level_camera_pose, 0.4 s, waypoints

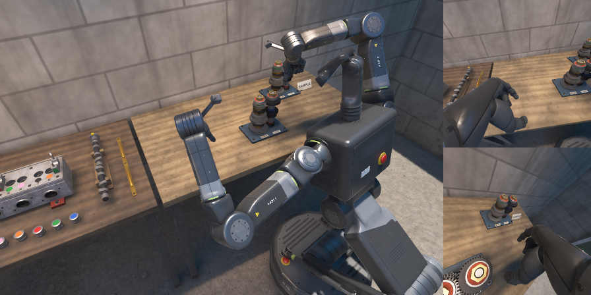R 268 586 1089, -6 100 3, 48 0 88, 51, tips 14 1 124, 15 92 125, 7 44 74, -10 40 66, -21 39 60. L -77 586 714, 40 86 30, 60 0 -80, 27, tips 15 -18 124, 15 -76 125, 7 -43 74, -10 -40 66, -21 -39 59. Base. Camera 842, -3 67 74, 100 5 0
R567646522494600503548500588051t500500500i500500500m500500500r500500500l500500500 L481647428540586530560500420027t500500500i500500500m500500500r500500500l500500500 B500500500

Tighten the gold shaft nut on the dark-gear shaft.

R586644530486599503521500598051t500501500l500501499 L481646428540587530560500420027m500500499l499500500
